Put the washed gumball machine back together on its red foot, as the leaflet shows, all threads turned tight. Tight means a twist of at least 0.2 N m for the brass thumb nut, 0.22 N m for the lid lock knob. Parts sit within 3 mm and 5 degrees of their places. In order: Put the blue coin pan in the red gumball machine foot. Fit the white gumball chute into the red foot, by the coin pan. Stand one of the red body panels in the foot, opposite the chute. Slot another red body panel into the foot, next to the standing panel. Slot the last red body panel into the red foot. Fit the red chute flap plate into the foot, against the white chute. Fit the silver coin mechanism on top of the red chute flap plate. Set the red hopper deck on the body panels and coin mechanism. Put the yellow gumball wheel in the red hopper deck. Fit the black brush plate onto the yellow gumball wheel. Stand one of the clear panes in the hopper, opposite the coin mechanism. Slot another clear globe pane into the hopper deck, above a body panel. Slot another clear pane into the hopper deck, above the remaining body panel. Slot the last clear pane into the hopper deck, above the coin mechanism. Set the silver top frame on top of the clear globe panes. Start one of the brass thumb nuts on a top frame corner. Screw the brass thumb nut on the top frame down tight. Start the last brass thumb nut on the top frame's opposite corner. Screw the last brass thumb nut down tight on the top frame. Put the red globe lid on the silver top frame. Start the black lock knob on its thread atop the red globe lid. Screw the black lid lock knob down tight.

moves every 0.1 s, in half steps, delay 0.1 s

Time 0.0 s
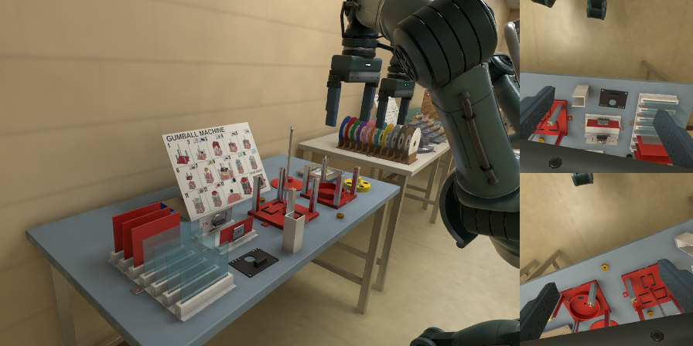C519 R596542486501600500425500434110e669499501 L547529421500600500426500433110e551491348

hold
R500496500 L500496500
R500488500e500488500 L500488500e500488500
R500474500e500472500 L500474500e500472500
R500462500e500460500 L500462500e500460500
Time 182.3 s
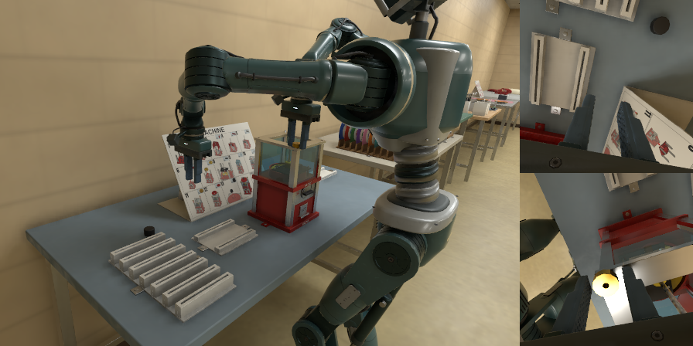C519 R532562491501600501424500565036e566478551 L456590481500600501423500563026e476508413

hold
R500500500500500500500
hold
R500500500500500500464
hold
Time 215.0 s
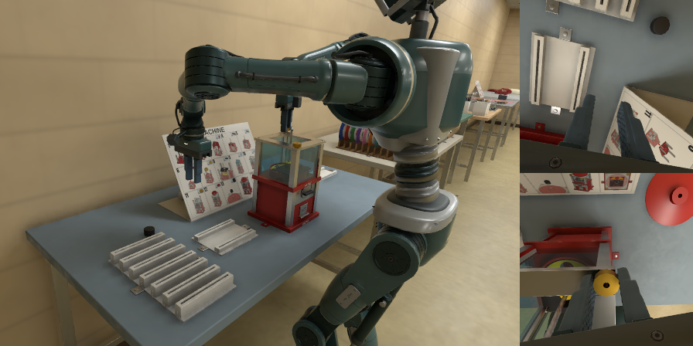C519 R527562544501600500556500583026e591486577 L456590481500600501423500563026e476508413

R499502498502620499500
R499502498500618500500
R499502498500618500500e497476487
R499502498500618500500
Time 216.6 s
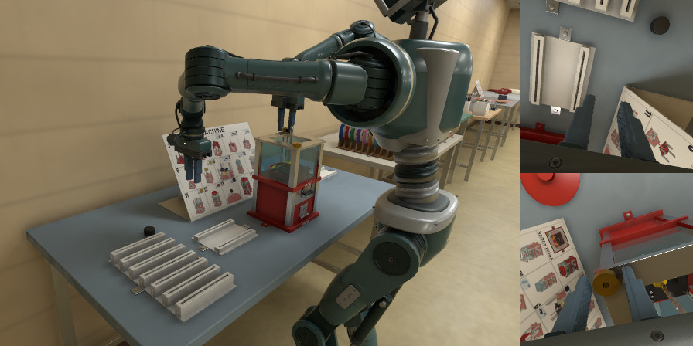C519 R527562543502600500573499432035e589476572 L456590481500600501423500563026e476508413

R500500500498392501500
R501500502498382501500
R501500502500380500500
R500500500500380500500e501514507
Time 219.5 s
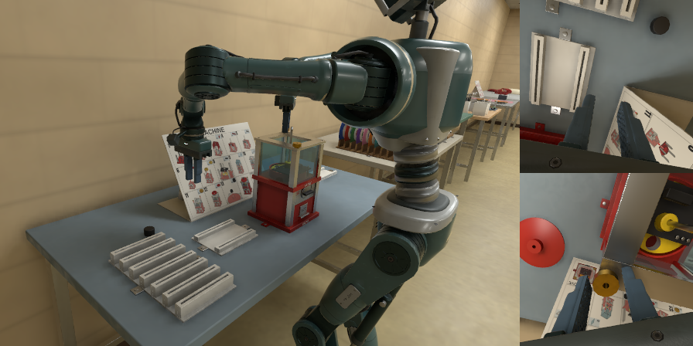C519 R527562543501600500482500402035e592497580 L456590481500600501423500563026e476508413

hold
R500500500
hold
hold
R500500500500526500500
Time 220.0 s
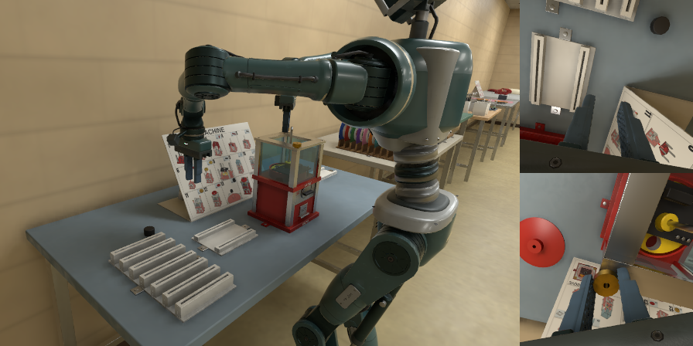C519 R527562544501600500483500402026e592497580 L456590481500600501423500563026e476508413

R500500500500574500500
R500500500500608500500
R500500500501618502500e500486497
R500500500501620502500
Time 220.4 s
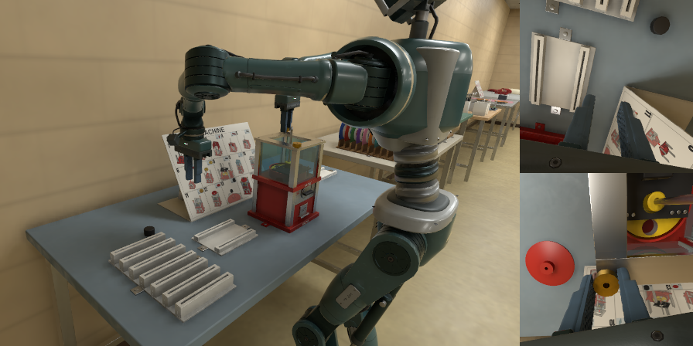C519 R527562544501600500441501419026e592497580 L456590481500600501423500563026e476508413

R500500500502620499500
R500500500500620500500e496488495
R500500500500620500500
R500500500502620499500
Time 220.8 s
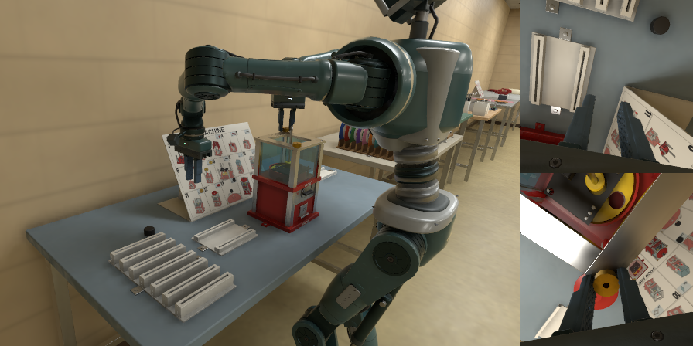C519 R527562544501600500400501494026e591494579 L456590481500600501423500563026e476508413

R500500500503622500500e498482494
R500500500503622500500
R500500500501620502500
R500500500501620502500
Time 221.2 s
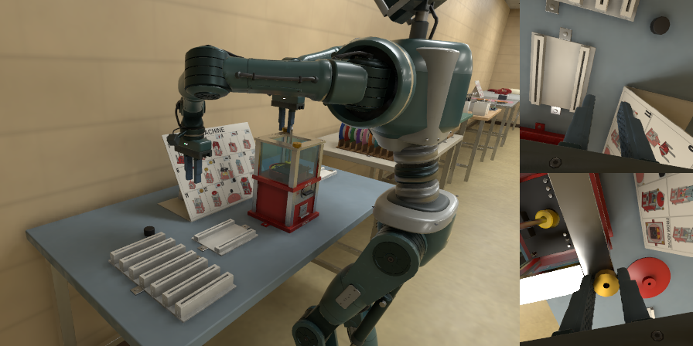C519 R527562544502600500433501574026e591491578 L456590481500600501423500563026e476508413

R500500500500620500500e498482494
R500500500500620500500
R500500500502620499500
R500502500502620499500
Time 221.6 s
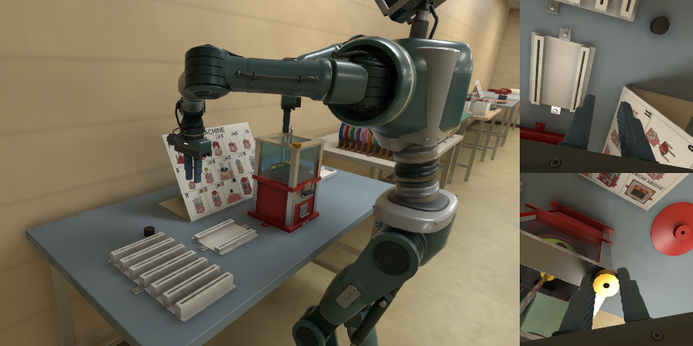C519 R527562544502600499514500599026e591488578 L456590481500600501423500563026e476508413

R500502500503620500500
R500502500503620500500e498474488
R500502500502620499500
R499502498502620499500
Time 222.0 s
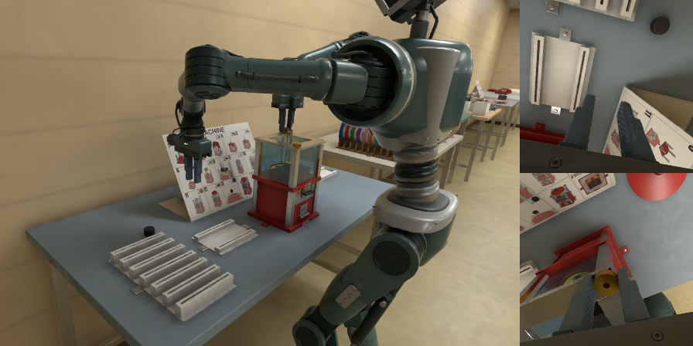C519 R527562544501600499585499552026e591484576 L456590481500600501423500563026e476508413

R499502498502620499500
R499502498500620500500
R499502498500620500500
R499502498500594500500
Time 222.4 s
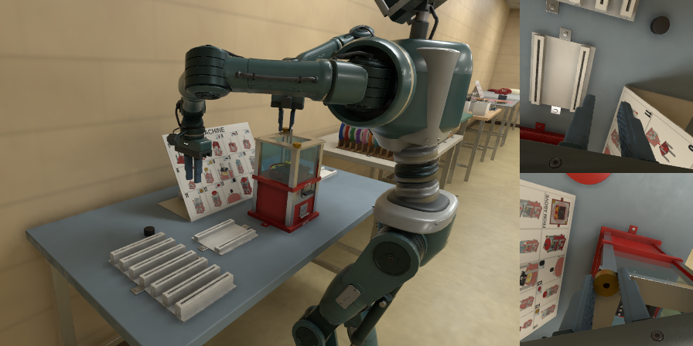C519 R527563544501600499594499467026e590480574 L456590481500600501423500563026e476508413

R499502498500548500500
hold
hold
R499500498500498500510
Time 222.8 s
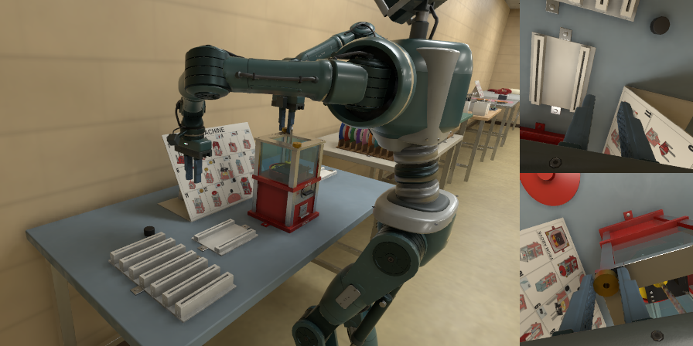C519 R527563544501600499572499430026e590478573 L456590481500600501423500563026e476508413

hold
hold
hold
R501500502500492500500
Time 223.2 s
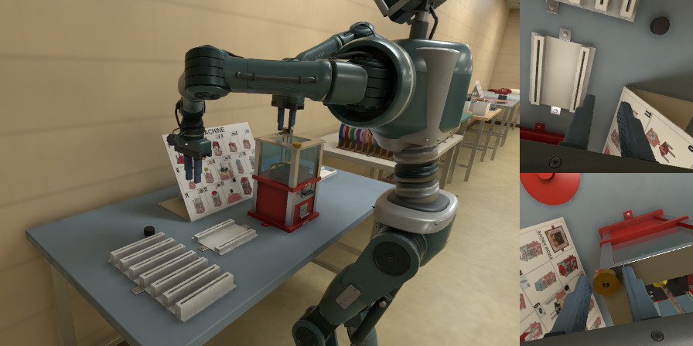C519 R527563543501600499572499431036e590478572 L456590481500600501423500563026e476508413

R500500500500452500500
R500500500500408500500e501512507
R500500500500386500500
R500500500500382500500
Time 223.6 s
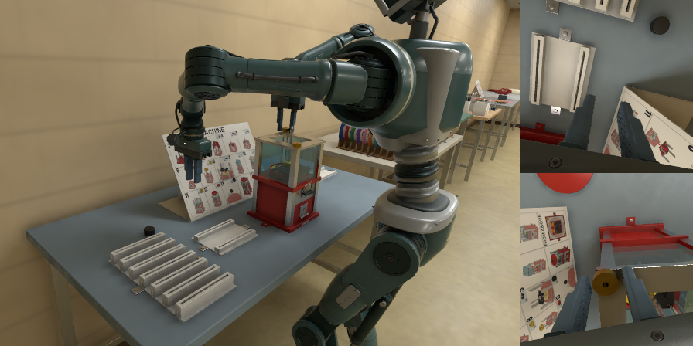C519 R527563543501600499591498459036e590479573 L456590481500600501423500563026e476508413

R501500502500382500500
R500500500500382500500
R500502500500380500500
R500500500499380498500
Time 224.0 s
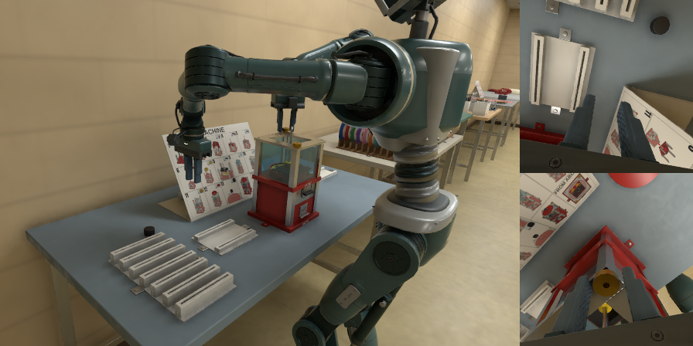C519 R527563543501600500590499543036e590484576 L456590481500600501423500563026e476508413

R500500500499382498500e502514506
R500500500497382500500
R500500500498382501500
R500500503500382500500
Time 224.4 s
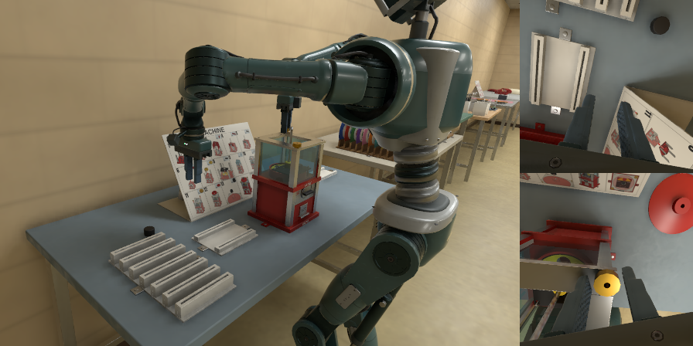C519 R527563543502600500525500597036e591488577 L456590481500600501423500563026e476508413

R500500500500382500500e500510503
R500500500500382500500
R500500500499380498500
R500502500499380498500
